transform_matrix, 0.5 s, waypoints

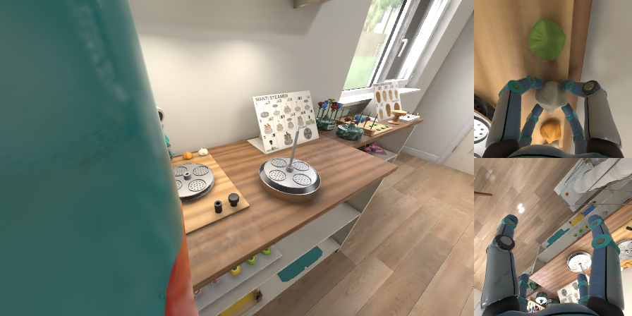R 413 -73 505, 0 0 -100, 0 100 0, 126, tips 0 -73 123, 72 0 123, 0 72 123, -72 0 123. L 135 784 44, 0 18 -98, -68 72 13, 46, tips 0 27 123, 30 0 123, 0 -32 123, -29 0 123. Base. Head 60 32. Camera 121 78 428, 42 73 -53, 87 -50 0
right matrix: -1.000 0.000 -0.003 0.413 0.000 1.000 0.000 -0.073 0.003 0.000 -1.000 0.505; gripper: 0.126; thumb: 0.000 -0.073 0.123; index: 0.072 0.000 0.123; middle: 0.000 0.072 0.123; ring: -0.072 0.000 0.123
left matrix: -0.732 -0.682 -0.002 0.135 -0.671 0.719 0.182 0.784 -0.123 0.135 -0.983 0.044; gripper: 0.046; thumb: 0.000 0.027 0.123; index: 0.030 0.000 0.123; middle: 0.000 -0.032 0.123; ring: -0.029 0.000 0.123
base: 0.000 0.000 0.000
head: 1.048 0.557

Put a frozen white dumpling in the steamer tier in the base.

right matrix: -1.000 0.000 -0.003 0.412 0.000 1.000 0.000 -0.074 0.003 0.000 -1.000 0.505
left matrix: -0.732 -0.681 -0.003 0.132 -0.670 0.719 0.181 0.734 -0.121 0.135 -0.983 0.089; gripper: 0.030; thumb: 0.000 0.024 0.123; index: 0.026 0.000 0.122; middle: 0.000 -0.028 0.122; ring: -0.026 0.000 0.122
head: 1.046 0.558
